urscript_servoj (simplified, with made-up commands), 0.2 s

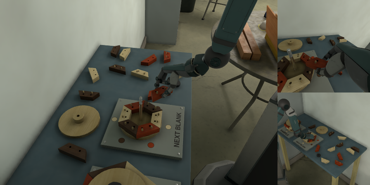R joints 66 38 135 -40 45, 287 -429 111, 51 -10 -85, -19 -98 1, 17, tips 16 24 124, 15 67 125, 7 45 63. Torso joints 759. Base. Camera 753 -53 631, -51 -55 -66, -72 69 -1
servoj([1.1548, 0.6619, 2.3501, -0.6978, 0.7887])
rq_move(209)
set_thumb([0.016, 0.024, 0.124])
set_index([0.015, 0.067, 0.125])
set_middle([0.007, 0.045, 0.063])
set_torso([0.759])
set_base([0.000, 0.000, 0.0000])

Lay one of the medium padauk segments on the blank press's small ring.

servoj([1.0072, 0.6660, 2.3608, -0.7180, 0.7990])
rq_move(249)
set_thumb([0.018, 0.050, 0.116])
set_index([0.019, 0.042, 0.116])
set_base([0.000, 0.000, 0.0003])
